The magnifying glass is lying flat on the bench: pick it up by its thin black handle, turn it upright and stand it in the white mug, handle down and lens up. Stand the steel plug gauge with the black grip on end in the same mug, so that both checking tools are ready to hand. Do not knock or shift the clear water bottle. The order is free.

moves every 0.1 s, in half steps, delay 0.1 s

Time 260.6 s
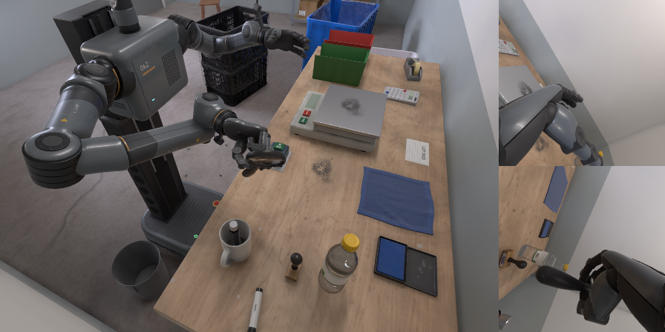C546 R498613351510520402599487507001t513533606i525556608m506545563r486543556e400590342 L527589468501485401401489501096t517513622i529394624m506393625r482393621e451635575

R472528465484504503500
R486516485
hold
R500500500t511521488i498479485
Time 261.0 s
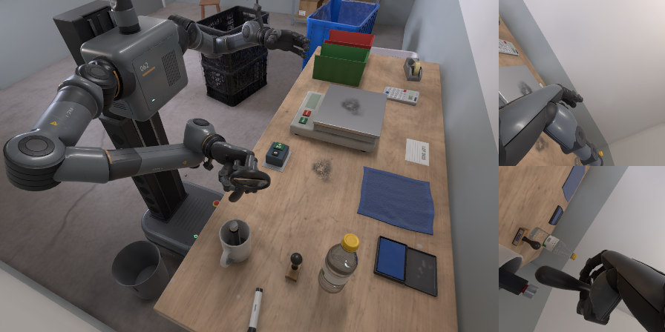C546 R490619343508507401599490507001t513533606i525556608m506545563r486543556e392590342 L527589468501485401401489501096t517513622i529394624m506393625r482393621e451635575

hold
hold
R499502497494502500500
R499506496484506499500
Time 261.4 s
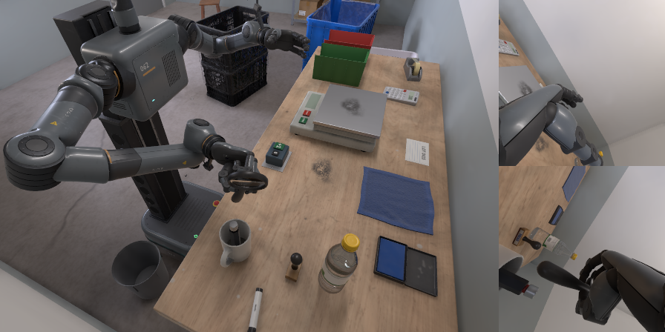C546 R490619343507507401599490507002t515532607i525556609m506545563r486543556e392590342 L527589468501485401401489501096t517513622i529394624m506393625r482393621e451635575

R499512491474510496500
R500516487466514495500
R499518485460516493500
R499520485462514494500
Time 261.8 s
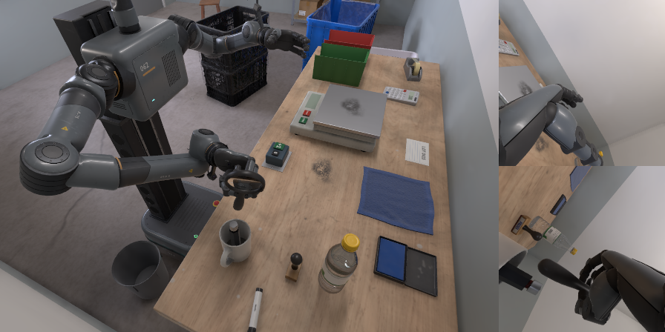C546 R490621341500489401599488502002t516532607i525556609m506545563r486543556e397595342 L527589468501485401401489501096t517513622i529394624m506393625r482393621e451635575

R497526489470510496500
R498534493480508497500
R499538496492506499500
R501540498502504501500e515516505
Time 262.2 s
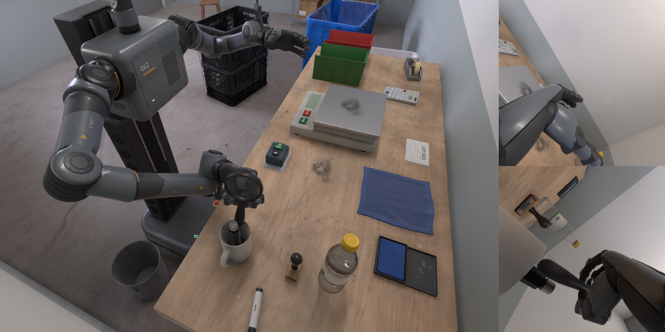C546 R489626338491467406599484496002t516532607i525556609m506545563r486543556e404603344 L527589468501485401401489501096t517513622i529394624m506393625r482393621e451635575

R501536498512504502500
R503530499518506504500
R503526499520506504500
R503526499520506503500
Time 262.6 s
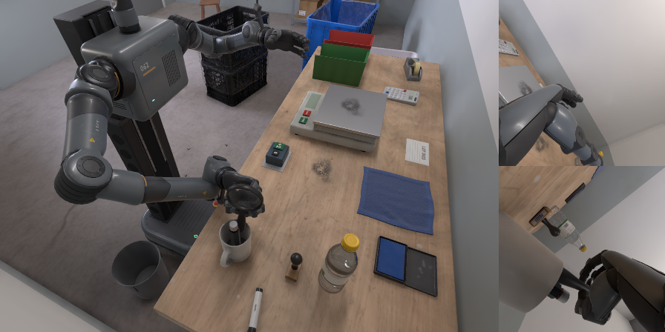C546 R490635338488474404599487491002t516532607i525556609m506545563r486543556e406607345 L527589468501485401401489501096t517513622i529394624m506393625r482393621e451635575

R503526499522508503500
R504526499522508503500
R504524499520506503500
R503524499518506504500
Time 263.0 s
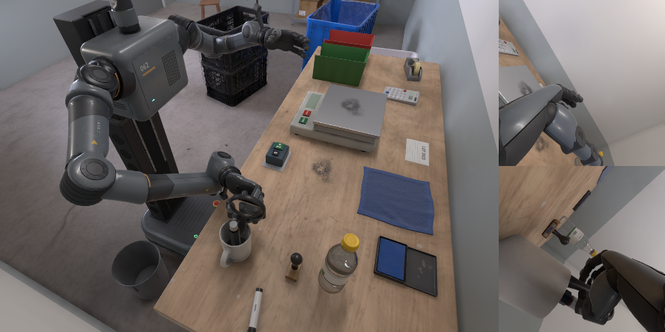C546 R490640337483487402598491484002t516532607i525556609m506545563r486543556e407609345 L527589468501485401401489501096t517513622i529394624m506393625r482393621e451635575

R502518501516504503500
R502512501512504502500
R502506501
hold
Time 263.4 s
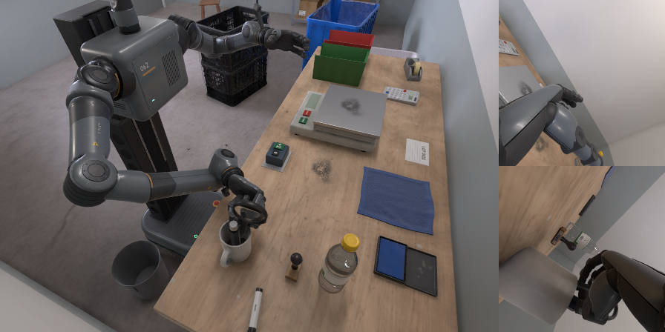C546 R490645337480498402598495480002t516532607i525556609m506545563r486543556e407610346 L527589468501485401401489501096t517513622i529394624m506393625r482393621e451635575

hold
Rt510522487i499479483
hold
hold
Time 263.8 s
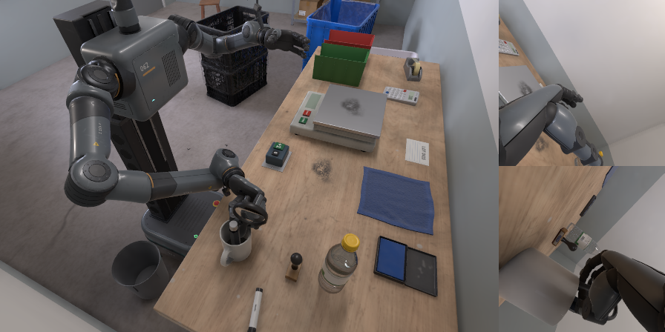C546 R491645337480498402598495480002t516532607i525556609m506545563r486543556e408611346 L527589468501485401401489501096t517513622i529394624m506393625r482393621e451635575

hold
hold
hold
hold
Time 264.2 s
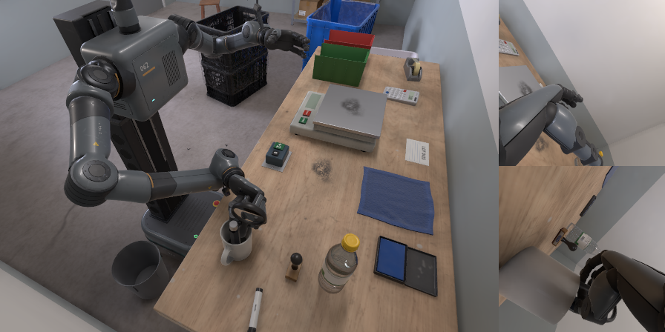C546 R491645337480498402598495480002t517532607i525556609m506545563r486543556e408610346 L527589468501485401401489501096t517513622i529394624m506393625r482393621e451635575

hold
hold
hold
hold
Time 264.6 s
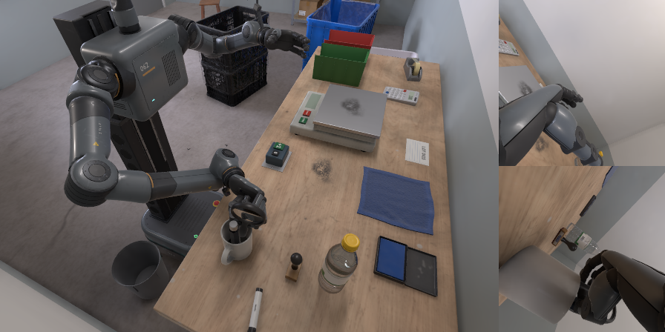C546 R491645337480498402598495480002t517532607i525556609m506545563r486543556e408610346 L527589468501485401401489501096t517513622i529394624m506393625r482393621e451635575

hold
hold
Rt504513494i499487492
Rt500501500i500498500
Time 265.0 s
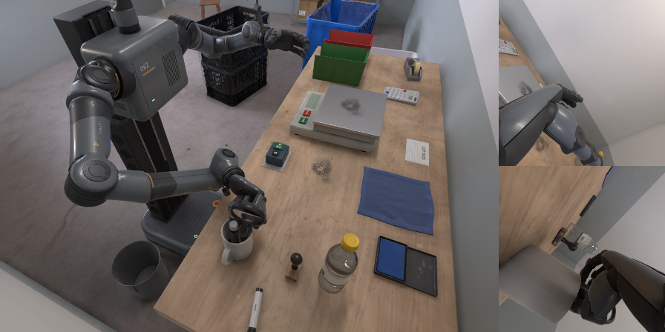C546 R491645337480498402598495480003t518532607i525556609m506545563r486543556e408610346 L527589468501485401401489501096t517513622i529394624m506393625r482393621e451635575

Rt500499500i500501500
Rt501499500
Rt501498499i500501499
Rt501497499i500501499
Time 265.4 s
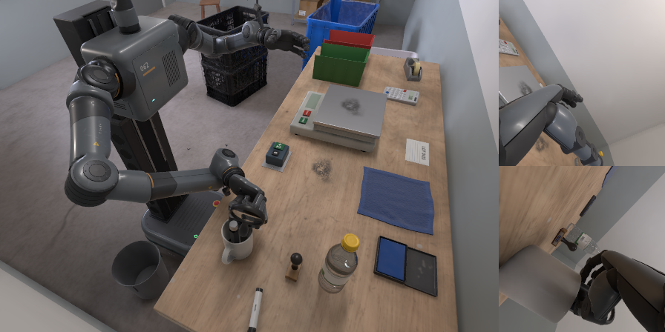C546 R491645337480498402598495480005t517530608i525558610m506545563r486543556e408611346 L527589468501485401401489501096t517513622i529394624m506393625r482393621e451635575

Rt500493500i501509499m500499504r500499503
Rt500487501i502516499m500499507r500499505
Rt500491501i502517499m500498507r500500506
Rt500498500i501512499m500500506r500499506
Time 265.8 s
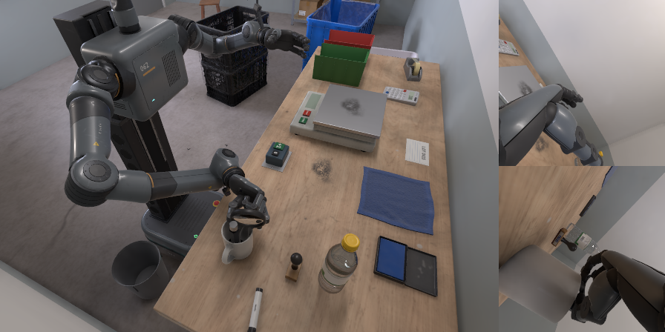C546 R491645337480498402598495480017t517522607i526567609m506544567r487542559e408611346 L527589468501485401401489501096t517513622i529394624m506393625r482393621e451635575

Ri501507500m500500505r500499505
Ri500499501r500499504
Ri500495501
Ri500494501
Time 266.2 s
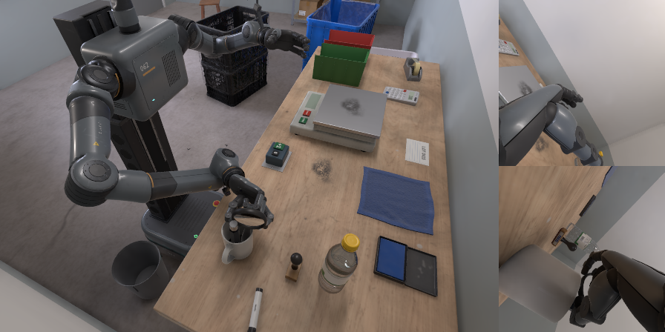C546 R491645337480498402598495480025t517520608i527579608m506544574r487541566e408611346 L527589468501485401401489501096t517513622i529394624m506393625r482393621e451635575

hold
Ri500498500
hold
hold
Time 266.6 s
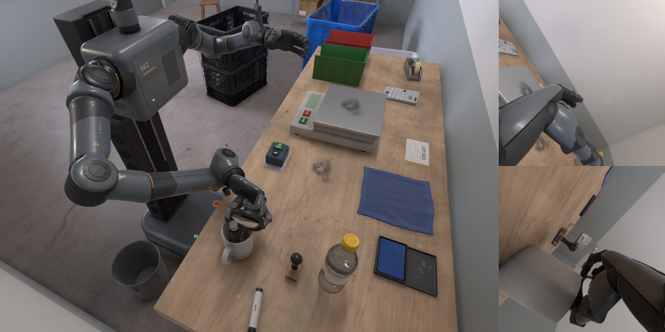C546 R491645337480498402598495480021t518520607i526573609m506544575r487541567e408611346 L527589468501485401401489501096t517513622i529394624m506393625r482393621e451635575

R501500504500498500500t500495500i501504500
R501498515500492500500
R503494530500486500500
R506484551500478500500e499488497
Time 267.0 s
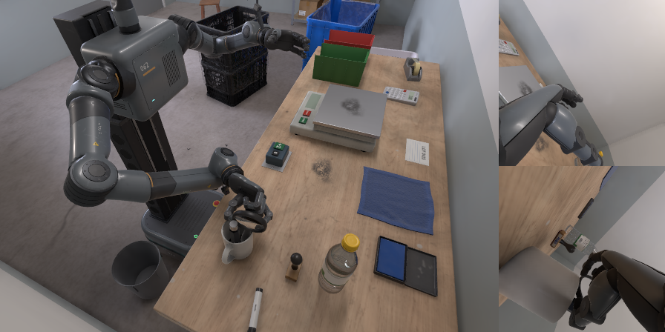C546 R491645339483498401599495484027t517516608i527576609m506544575r487541567e407610346 L527589468501485401401489501096t517513622i529394624m506393625r482393621e451635575

R510470565500472500500e496480494
R511452573500468500500e494476494
R510438571500470500500e494472494
R508426564500474500500e496466494
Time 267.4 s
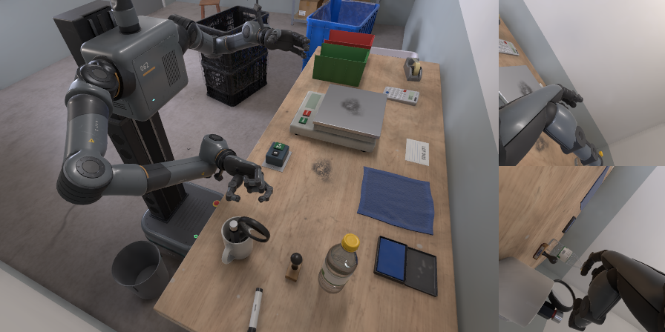C546 R494637353505499400600495505028t517516608i527577609m506544575r487541567e406607345 L527589468501485401401489501096t517513622i529394624m506393625r482393621e451635575

R506428551498480499500e497466495
R506444538500484500500
R504466520500490500500
R501484509
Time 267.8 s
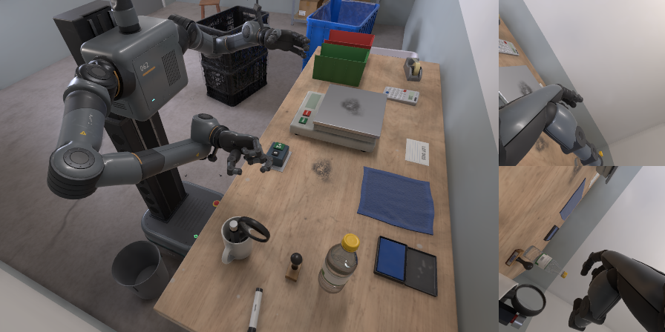C546 R496623364520499402598495520028t517516608i527577609m506544575r487541567e405599344 L527589468501485401401489501096t517513622i529394624m506393625r482393621e451635575

hold
hold
hold
hold
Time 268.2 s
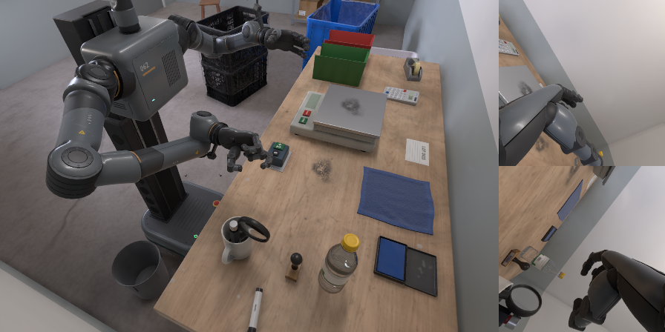C546 R496623364520498402598495520028t517516608i527577609m506544575r487541567e405599344 L527589468501485401401489501096t517513622i529394624m506393625r482393621e451635575

hold
hold
hold
hold
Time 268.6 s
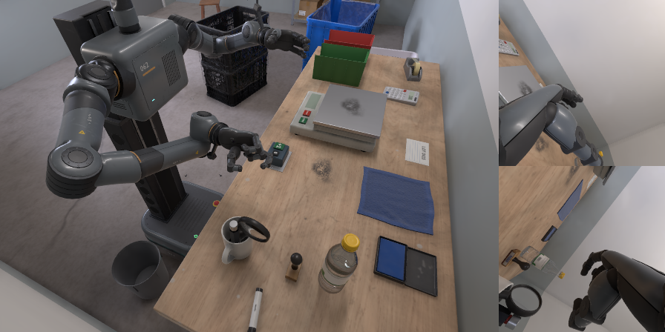C546 R496623364520498402598495520028t517516608i527577609m506544575r487541567e405599344 L527589468501485401401489501096t517513622i529394624m506393625r482393621e451635575

hold
hold
hold
hold
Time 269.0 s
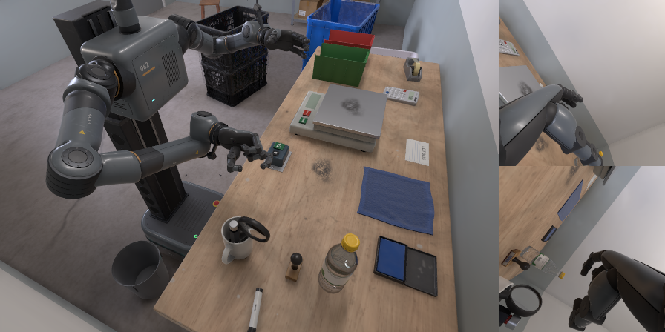C546 R496623364520498402598495520028t517516608i527577609m506544575r487541567e405599344 L527589468501485401401489501096t517513622i529394624m506393625r482393621e451635575

done
